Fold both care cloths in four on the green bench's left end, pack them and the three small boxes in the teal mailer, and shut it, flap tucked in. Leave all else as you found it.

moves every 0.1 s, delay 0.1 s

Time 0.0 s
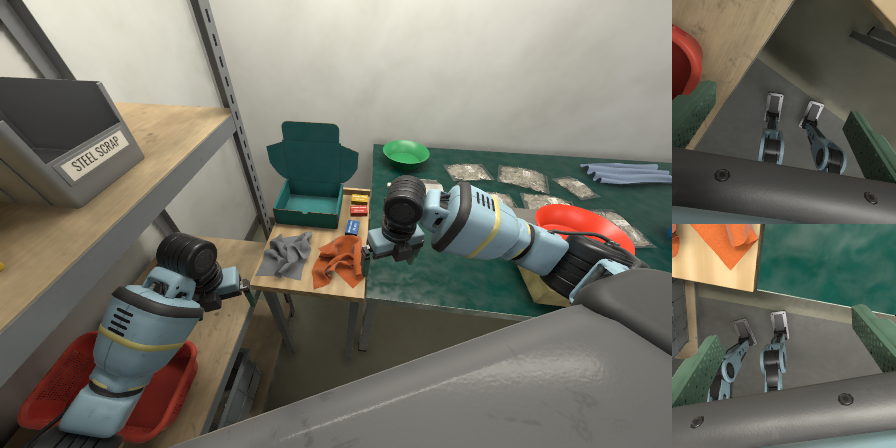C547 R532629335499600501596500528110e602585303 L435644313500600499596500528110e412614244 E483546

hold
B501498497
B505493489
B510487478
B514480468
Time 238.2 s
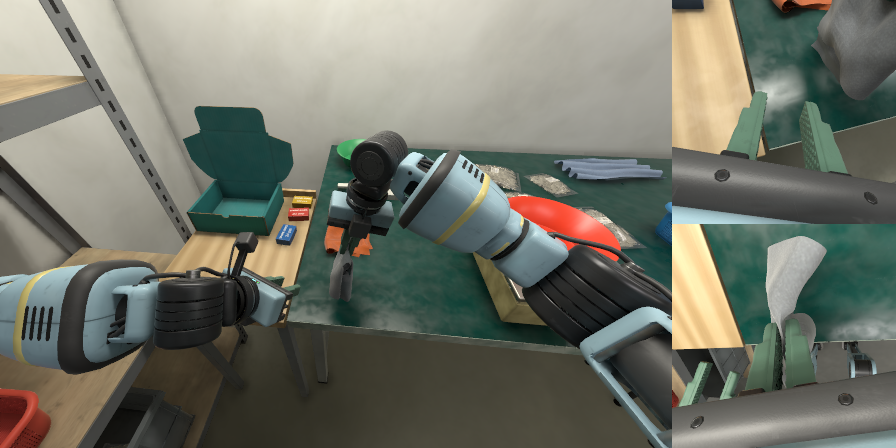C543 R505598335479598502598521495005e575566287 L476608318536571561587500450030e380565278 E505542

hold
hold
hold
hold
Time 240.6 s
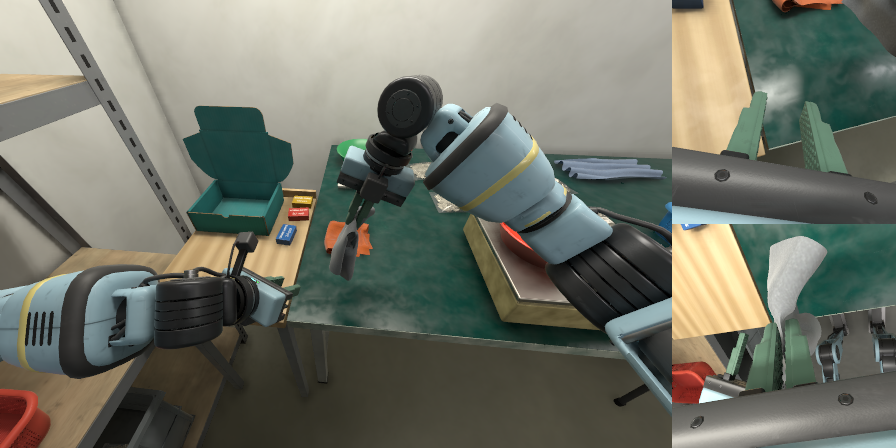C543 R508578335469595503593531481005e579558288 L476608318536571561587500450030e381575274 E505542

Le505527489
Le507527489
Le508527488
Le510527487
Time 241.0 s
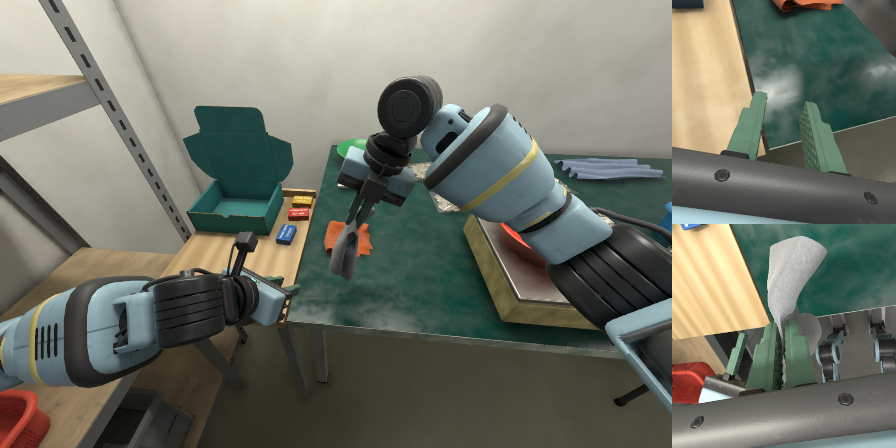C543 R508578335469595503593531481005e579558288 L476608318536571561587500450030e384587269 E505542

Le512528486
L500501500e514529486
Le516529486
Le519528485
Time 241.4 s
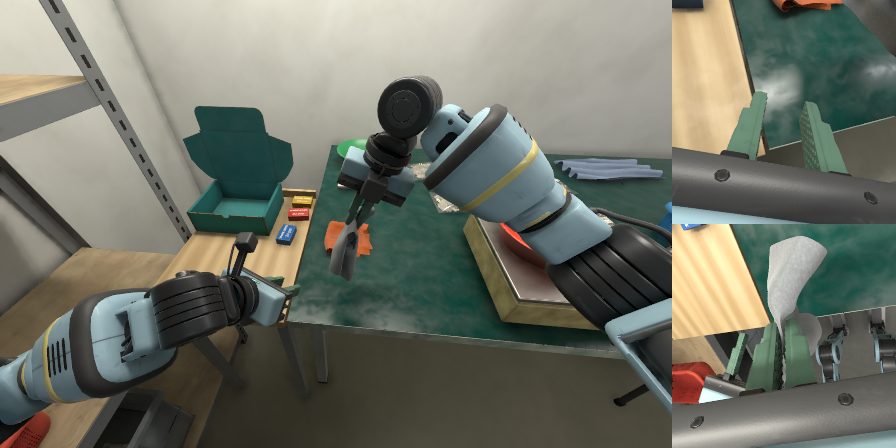C543 R508578335469595503593531481005e579558288 L476608318536571561587500450030e388596264 E505542

Le521527484
Le518522486
hold
hold
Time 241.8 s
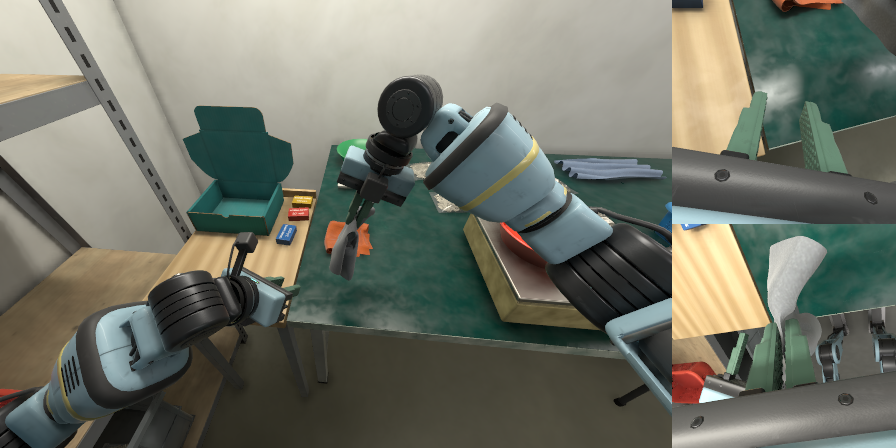C543 R508578335469595503593531481005e579558288 L476608318536571561586500450030e396608258 E505542

L500500500
hold
hold
hold
Le496496503
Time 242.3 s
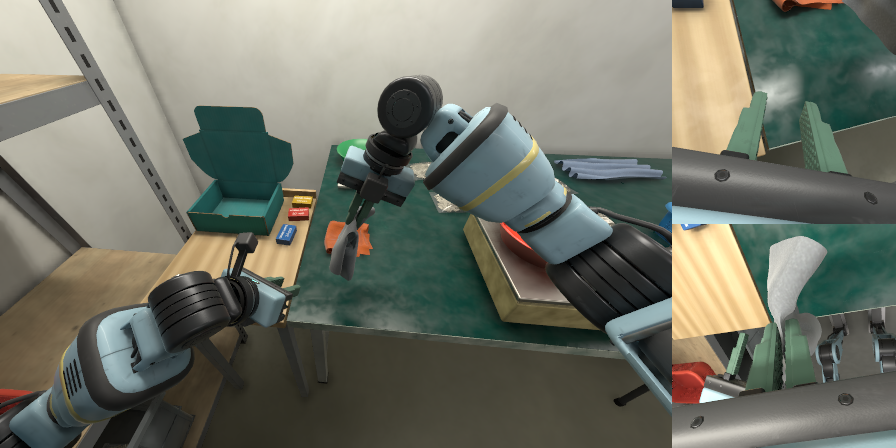C543 R508578335469595503593531481005e579558288 L476608318536571561587500450030e397608258 E505542

Le488486509
Le483479513
Le483476514
Le484476513
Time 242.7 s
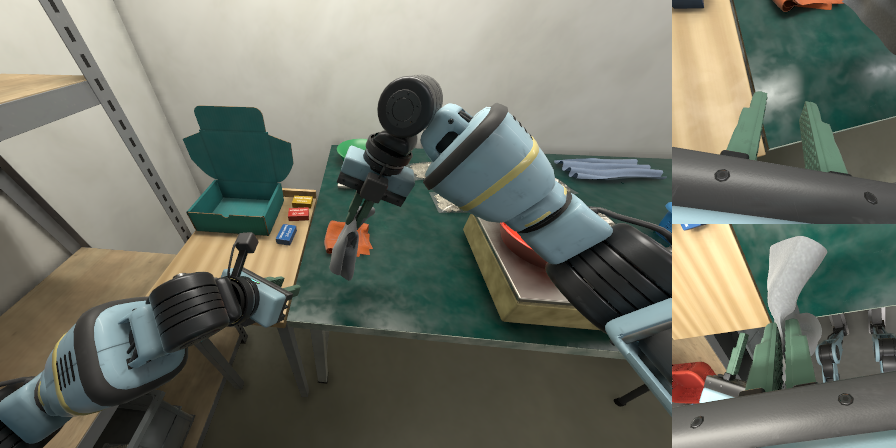C543 R508578335469595503593531481005e579558288 L476608318535571561587500450030e390600262 E505542

Le487479511
hold
hold
hold
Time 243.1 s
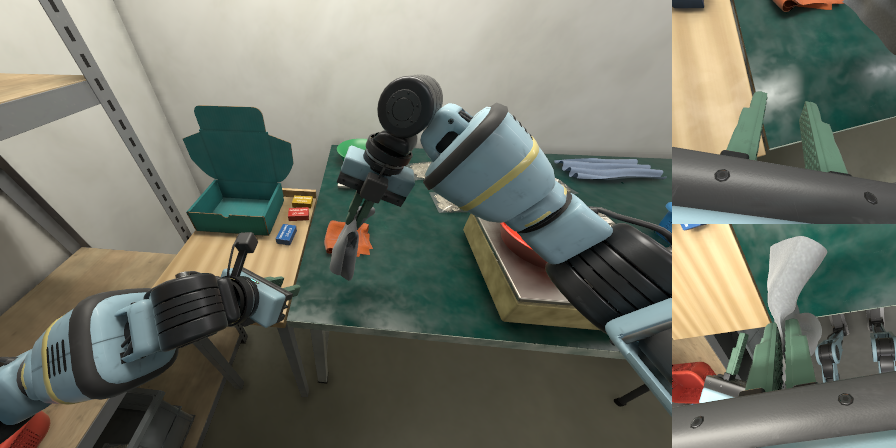C543 R508578335469595503593531481005e579558288 L476608318535571561587500450030e387595265 E505542

B505501507
B517504522
R499501502 B530507539
R498503504499500500500 B540509552
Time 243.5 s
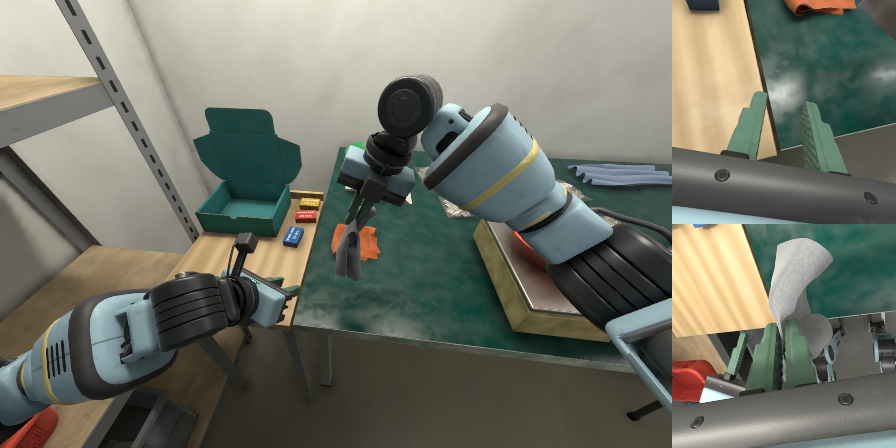C542 R508577335469595503593531481005e578558289 L476608318535570562587500450030e387595266 E505542

B545511559
R500500500 B544511558
B539510551
B528507538
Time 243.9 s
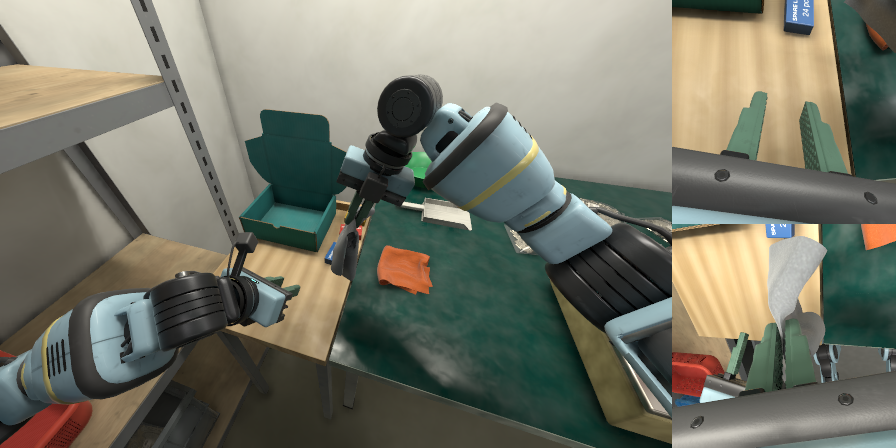C543 R508578334469595502593531481005e579558288 L476608318536571561587500450030e387595265 E505542

B514503520
hold
B499500499
B500500501
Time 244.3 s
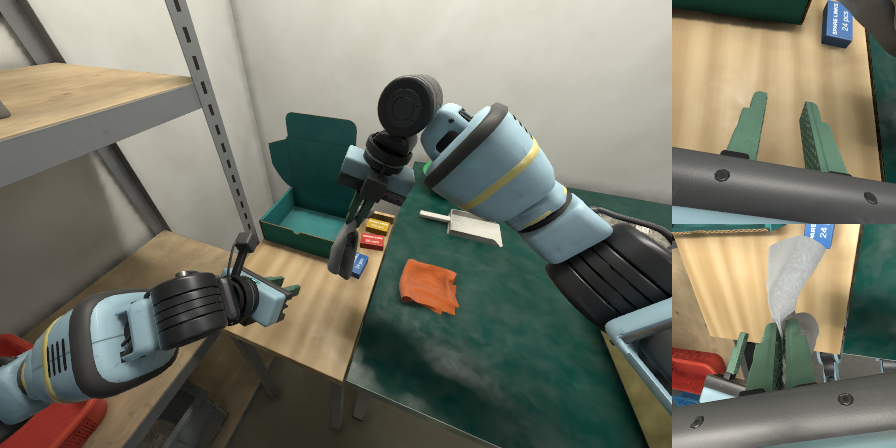C543 R508578334469595503593531481005e578558289 L476608318536571561587500450030e387595265 E505542

B503500504
B504501505
B505501506
B506501507
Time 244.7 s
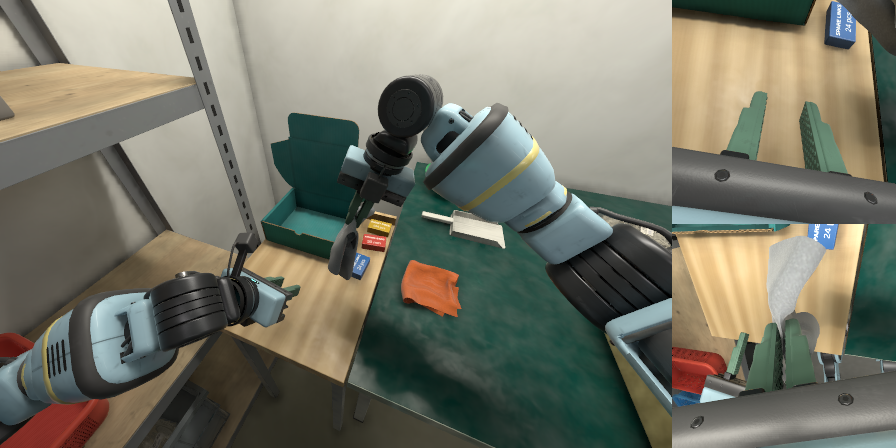C543 R508578334469595503593531481005e579558288 L476608318536571561587500450030e387595265 E505542

B506501508
B507502509
B508502510
B508502510
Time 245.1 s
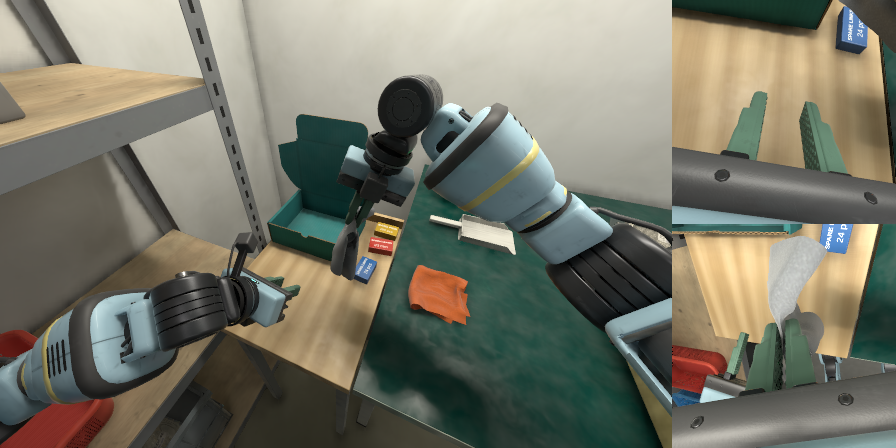C543 R508578334469595503593531481005e579558288 L476608318536571561587500450030e387595265 E505542

B508501511
B509501512
B510502512
B510502513
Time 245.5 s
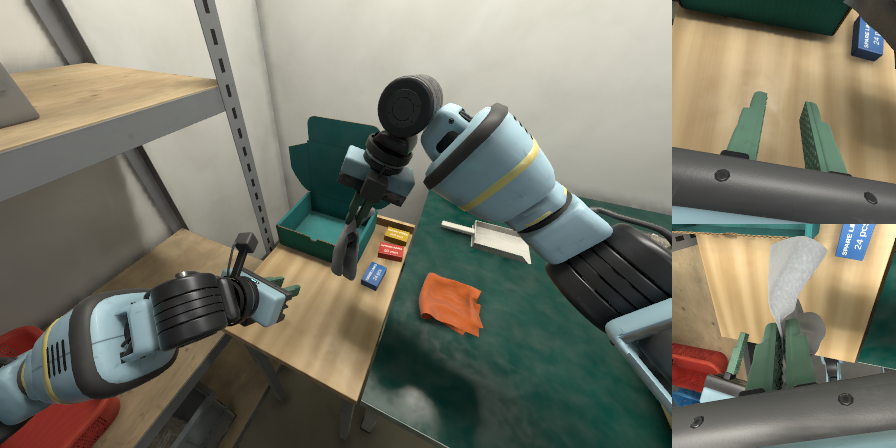C543 R508578334469595503593531481005e579558288 L476608318536571561587500450030e387595265 E505542

B510502513
B510502514
B510502514
B510502513
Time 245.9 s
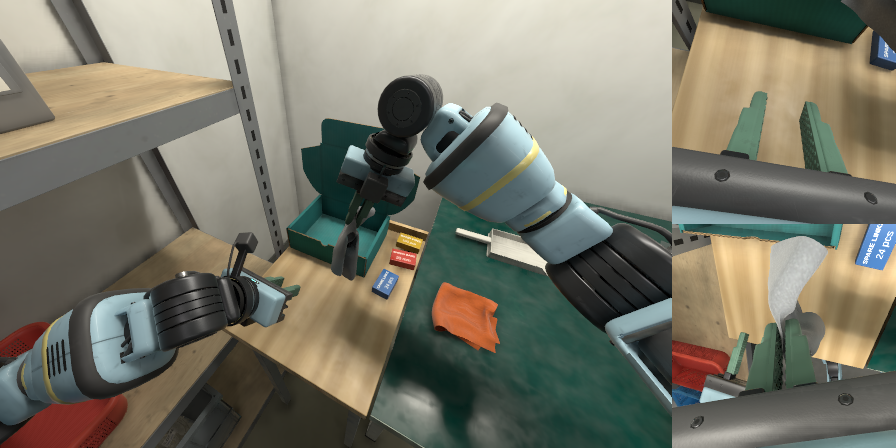C543 R508578334469595503593531481005e579558287 L476608318536571561587500450030e388595265 E505542

B510503513
B510503513
B510502513
B510502513
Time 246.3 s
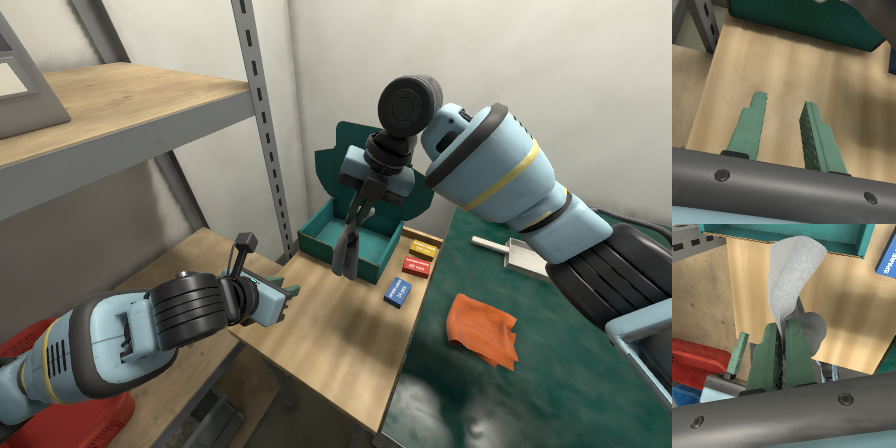C543 R508578334469595503593531481005e579558287 L476608318536571561587500450030e388595265 E505542

B510502512
B509501512
B508501511
B507502510
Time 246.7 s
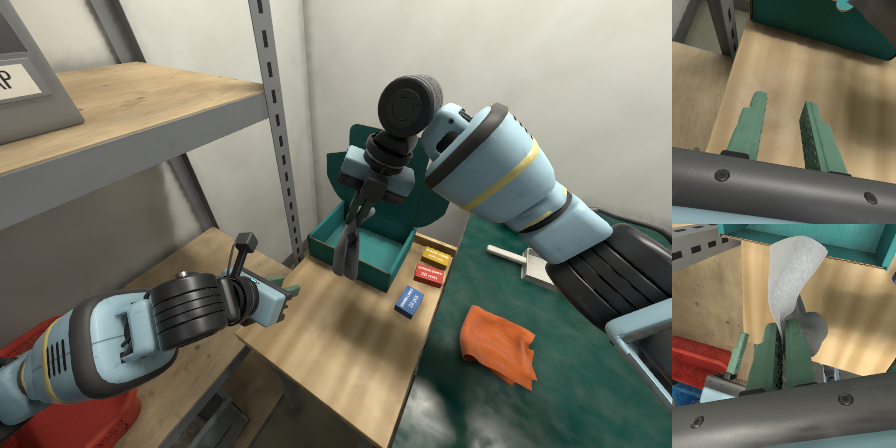C543 R508578334469595503593531481005e579558287 L476608318536571561587500450030e388595265 E505542

B507502509
B507501509
B506501508
B505501506
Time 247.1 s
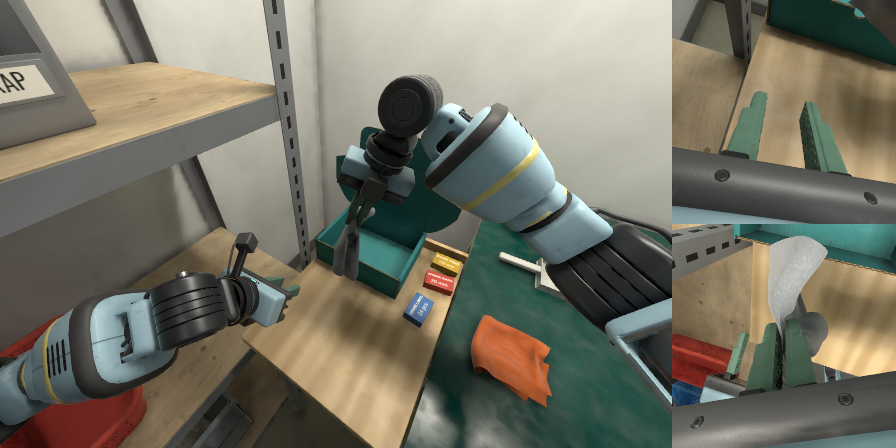C543 R508578334469595503593531481005e579558288 L476608318536571561587500450030e387595265 E505542

B504501505
B503501504
B502500503
hold
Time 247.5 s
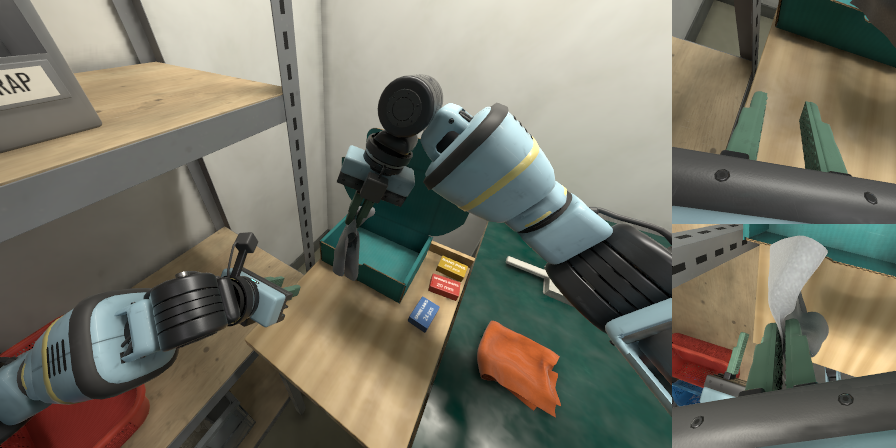C543 R508578334469595503593531481005e579558288 L476608318536571561587500450030e387595265 E505542

hold
hold
hold
hold
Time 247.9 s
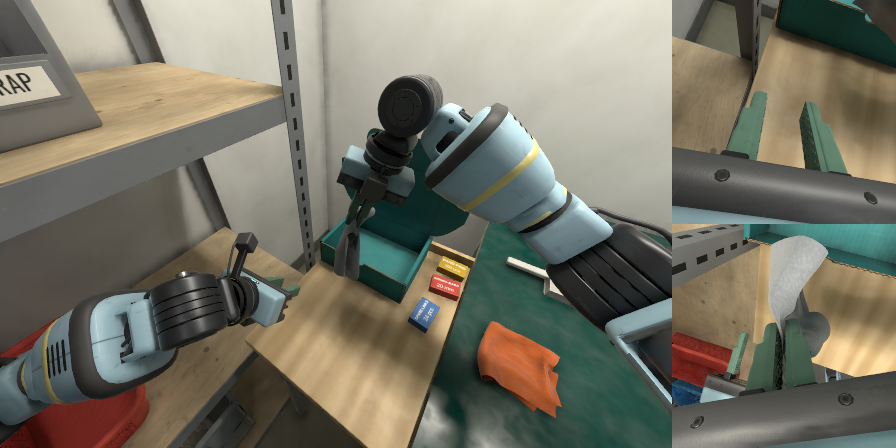C543 R508578334469595503593531481005e579558288 L476608318536571561587500450030e387595265 E505542

hold
hold
hold
hold
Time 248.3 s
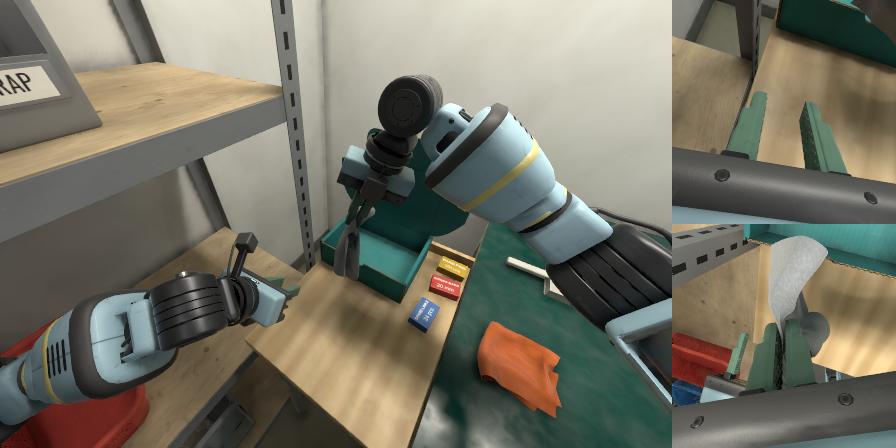C543 R508578334469595503593531481005e579558288 L476608318536571561587500450030e387595265 E505542

hold
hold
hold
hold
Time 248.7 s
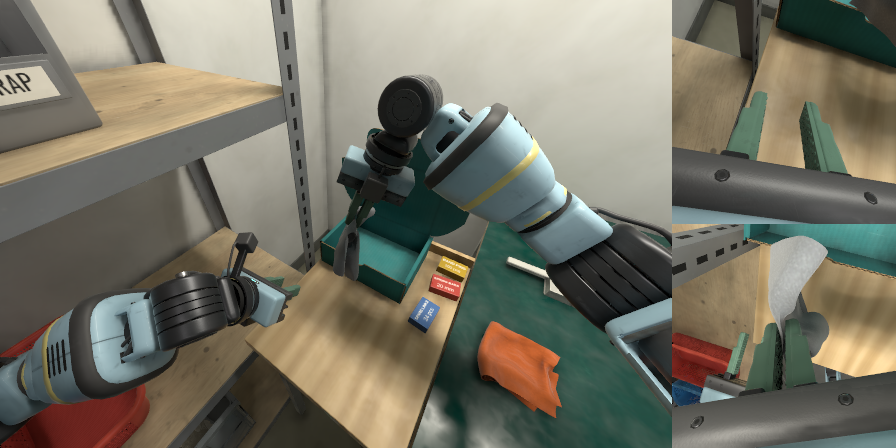C543 R508578334469595503593531481005e579558288 L476608318536571561587500450030e387595265 E505542

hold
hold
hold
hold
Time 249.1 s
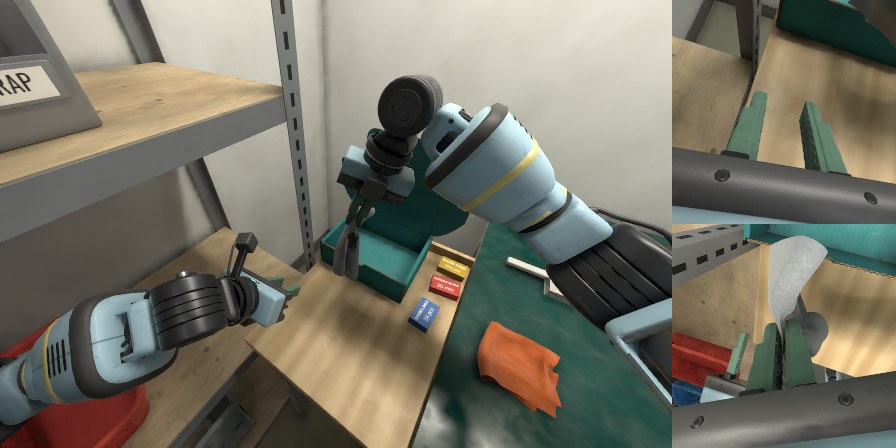C543 R508578334469595503593531481005e579558288 L476608318536571561587500450030e387595265 E505542

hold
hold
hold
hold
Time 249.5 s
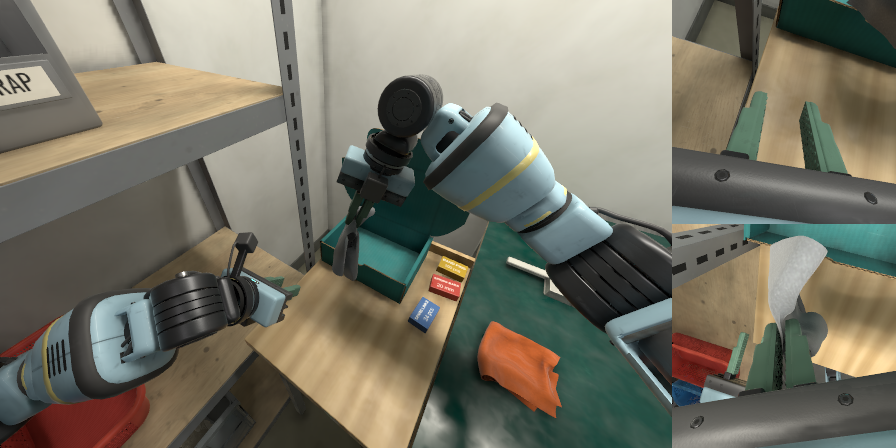C543 R508578334469595503593531481005e579558288 L476608318536571561587500450030e387595265 E505542

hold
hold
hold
E488494
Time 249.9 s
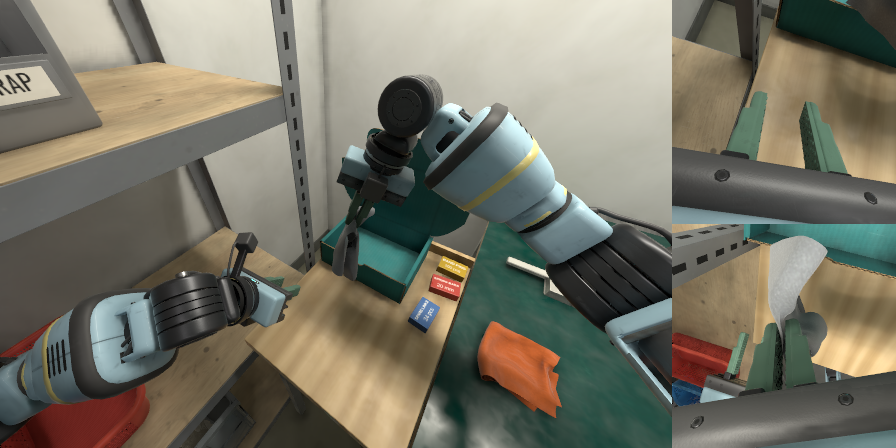C543 R508578334469595503593531481005e579558288 L476608318536571561587500450030e387595265 E505542

E467484
E449476
E450477
hold
